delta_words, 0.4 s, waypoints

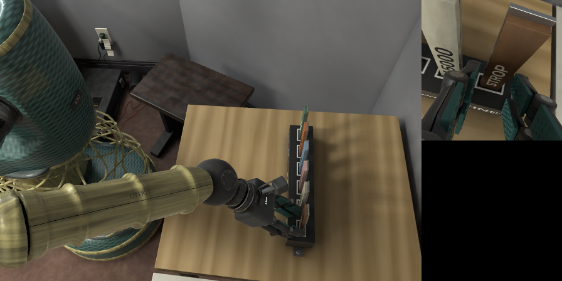R 109 764 255, 67 74 -9, -14 0 -99, 36. Camera 850, -7 85 52, 100 9 0

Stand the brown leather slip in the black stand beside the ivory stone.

R left 27 up 12 away 4 tipaway 0 close 1
